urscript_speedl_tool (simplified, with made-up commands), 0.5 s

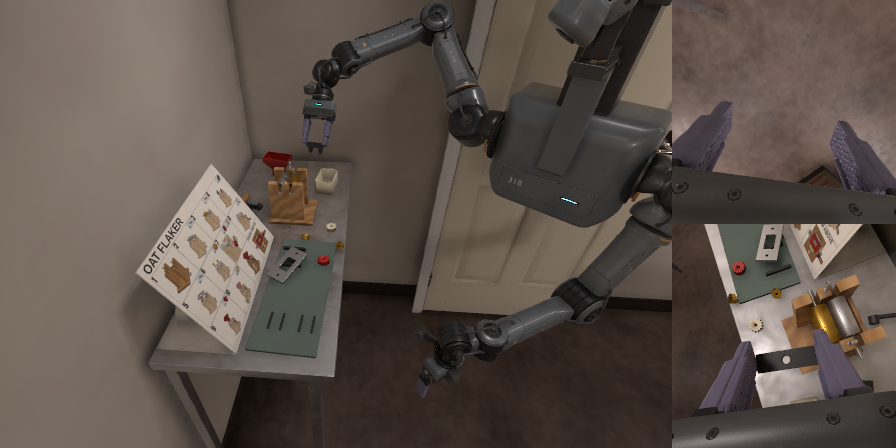R -65 513 1059, -17 80 -57, -96 0 28, 55. L 276 967 512, -4 100 1, 86 3 50, 94. Base. Camera 1623, 0 63 78, 100 0 0

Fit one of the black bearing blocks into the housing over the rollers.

right: speedl(in_tool([0.150, 0.110, 0.066, 0.19, 0.00, -0.27]), a=5)
right: rq_move(141)
left: speedl(in_tool([0.000, 0.000, 0.000, 0.00, 0.00, 0.00]), a=5)
left: rq_move(0)
set_base([0.000, 0.000, 0.000])
